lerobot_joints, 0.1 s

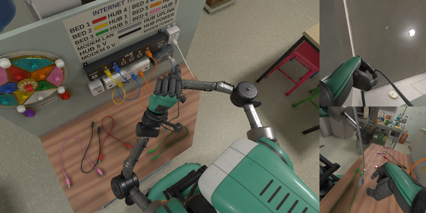R joints 97 31 -89 83 -50 74 142, 454 3 129, -43 1 -90, -3 100 3, 17, tips 15 24 124, 15 70 125, 7 43 75, -10 40 66, -22 39 59. L joints 61 16 -24 122 24 -5 7, 464 1 595, 68 -63 37, 47 -1 -88, 1, tips 15 -35 124, 16 -58 126, 6 -45 63, -10 -43 56, -22 -42 51. Torso joints 189. Base. Camera 237 261 1099, 28 -29 -92, -55 -83 9
{"right_j1.pos": 97.3, "right_j2.pos": 30.8, "right_j3.pos": -88.9, "right_j4.pos": 83.2, "right_j5.pos": -49.9, "right_j6.pos": 73.8, "right_j7.pos": 142.2, "right_grip.pos": 18, "right_thumb_x.pos": 15.2, "right_thumb_y.pos": 24.0, "right_thumb_z.pos": 124.4, "right_index_x.pos": 15.4, "right_index_y.pos": 69.6, "right_index_z.pos": 125.5, "right_middle_x.pos": 6.5, "right_middle_y.pos": 43.4, "right_middle_z.pos": 74.5, "right_ring_x.pos": -9.8, "right_ring_y.pos": 40.2, "right_ring_z.pos": 66.2, "right_little_x.pos": -21.7, "right_little_y.pos": 39.3, "right_little_z.pos": 59.1, "left_j1.pos": 61.1, "left_j2.pos": 16.1, "left_j3.pos": -23.8, "left_j4.pos": 122.0, "left_j5.pos": 24.2, "left_j6.pos": -5.0, "left_j7.pos": 6.9, "left_grip.pos": 1, "left_thumb_x.pos": 15.4, "left_thumb_y.pos": -35.3, "left_thumb_z.pos": 123.7, "left_index_x.pos": 15.9, "left_index_y.pos": -57.5, "left_index_z.pos": 125.6, "left_middle_x.pos": 6.4, "left_middle_y.pos": -45.3, "left_middle_z.pos": 62.8, "left_ring_x.pos": -9.9, "left_ring_y.pos": -43.3, "left_ring_z.pos": 55.6, "left_little_x.pos": -21.8, "left_little_y.pos": -42.0, "left_little_z.pos": 50.7, "t1.pos": 189.4, "forward.pos": 0.0, "left.pos": 0.0, "turn_left.pos": 0.0}

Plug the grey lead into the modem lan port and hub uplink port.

{"right_j1.pos": 97.1, "right_j2.pos": 31.0, "right_j3.pos": -89.0, "right_j4.pos": 84.0, "right_j5.pos": -50.0, "right_j6.pos": 73.3, "right_j7.pos": 142.7, "right_grip.pos": 18, "right_thumb_x.pos": 15.1, "right_thumb_y.pos": 24.1, "right_thumb_z.pos": 124.3, "right_index_x.pos": 15.4, "right_index_y.pos": 69.7, "right_index_z.pos": 125.4, "right_middle_x.pos": 5.7, "right_middle_y.pos": 43.2, "right_middle_z.pos": 74.6, "right_ring_x.pos": -9.8, "right_ring_y.pos": 40.4, "right_ring_z.pos": 65.6, "right_little_x.pos": -21.3, "right_little_y.pos": 39.4, "right_little_z.pos": 58.8, "left_j1.pos": 61.1, "left_j2.pos": 16.1, "left_j3.pos": -23.8, "left_j4.pos": 122.0, "left_j5.pos": 24.3, "left_j6.pos": -5.0, "left_j7.pos": 6.9, "left_grip.pos": 0, "left_thumb_x.pos": 17.0, "left_thumb_y.pos": -48.4, "left_thumb_z.pos": 119.5, "left_index_x.pos": 17.9, "left_index_y.pos": -45.0, "left_index_z.pos": 121.3, "left_middle_x.pos": 6.4, "left_middle_y.pos": -45.3, "left_middle_z.pos": 63.0, "left_ring_x.pos": -10.3, "left_ring_y.pos": -42.7, "left_ring_z.pos": 55.8, "left_little_x.pos": -21.7, "left_little_y.pos": -41.9, "left_little_z.pos": 50.5, "t1.pos": 189.5, "forward.pos": -0.1, "left.pos": 0.0, "turn_left.pos": 0.0}
